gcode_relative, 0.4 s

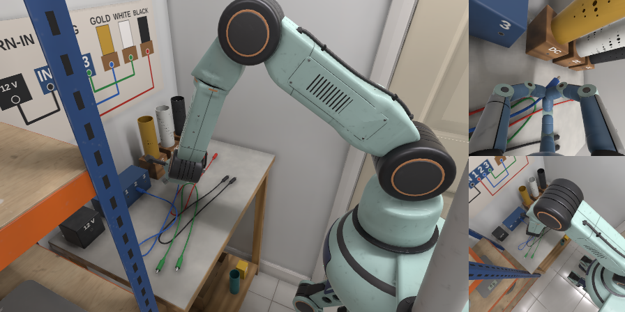R 567 -47 66, 57 -55 -62, -38 -84 39, 1, tips 0 -10 133, 5 3 130, -8 6 133. Base. Camera 92 530 627, 35 -74 -57, -91 -42 0

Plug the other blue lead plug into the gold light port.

G91 G1 X2.9 Y-11.0 Z1.8 A-0.3 B-0.4 C14.7 S0.0
M100 (thumb) 0.0 0.9 -0.6
M100 (middle) 0.9 -0.7 -1.1
